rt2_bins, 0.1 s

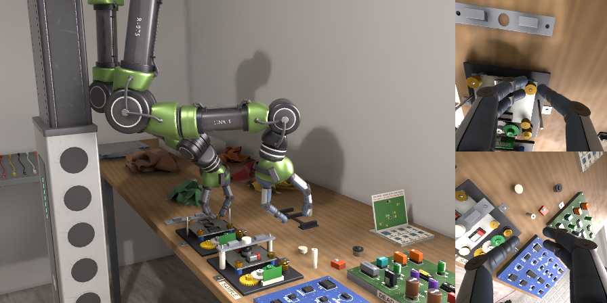R 329 -364 948, 35 -20 -91, 76 -51 41, 37, tips 0 -28 145, 12 27 146, -12 26 146. L 296 -20 843, -1 0 -100, 100 2 -1, 16, tips 0 18 145, 12 -14 146, -12 -15 145. Base. Camera -282 -1184 1330, 46 86 -22, 88 -47 -2

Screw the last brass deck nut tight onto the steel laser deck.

0 128 128 128 128 128 128 181 128 128 128 128 128 128 128 128 128 128 128 128 128 128 171 224 128 128 128 128 127 128 128 128 128 128 128 128
